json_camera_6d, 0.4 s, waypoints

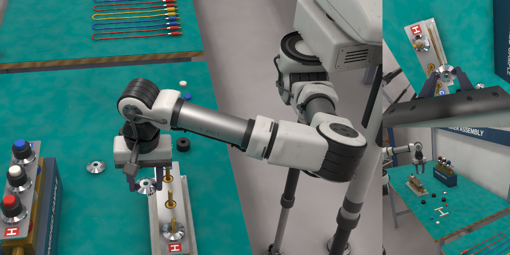R -95 118 1067, -1 74 67, -100 3 -5, 45. Base. Camera 959, 0 -74 -67
{"arm": {"position": [-0.095, 0.118, 1.067], "rotation": [0.059, 0.670, -0.740, -0.998, 0.034, -0.049], "gripper": 0.045}, "base": [0.000, 0.000, 0.000]}

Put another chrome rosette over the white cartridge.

{"arm": {"position": [-0.047, 0.117, 1.072], "rotation": [0.069, 0.675, -0.735, -0.998, 0.048, -0.050], "gripper": 0.036}, "base": [0.000, 0.000, 0.000]}
